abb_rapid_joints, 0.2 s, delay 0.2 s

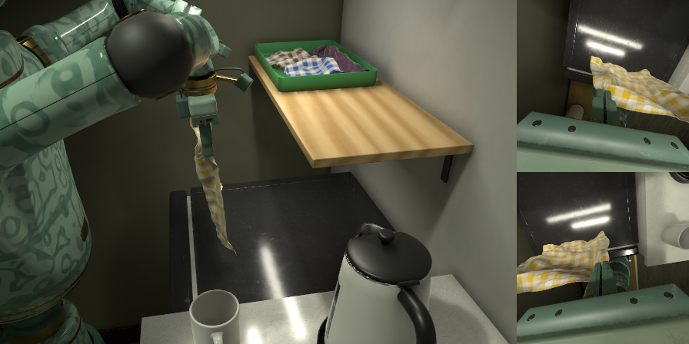R joints 119 11 -104 99 -97 92 56, 408 6 305, 6 1 -100, -1 -100 -1, 2. L joints 120 48 -106 119 135 -101 -81, 406 200 307, 7 0 -100, 0 -100 0, 2. Torso joints 405. Base. Camera 348 -768 679, 18 86 -48, 98 -21 -1
T_ROB_R: MoveAbsJ [119.4,11.1,-104.2,99.0,-97.1,92.2,55.9], vmax, fine, tool0;
T_ROB_R: g_MoveTo 1.6;
T_ROB_L: MoveAbsJ [120.3,48.3,-105.6,118.7,135.1,-101.4,-80.9], vmax, fine, tool0;
T_ROB_L: g_MoveTo 1.9;
Set_torso [404.5];
Set_base [0.0,0.0,0.0];

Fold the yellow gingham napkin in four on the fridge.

T_ROB_R: g_MoveTo 0.0;
T_ROB_L: g_MoveTo 1.0;
Set_base [0.2,0.0,0.0];
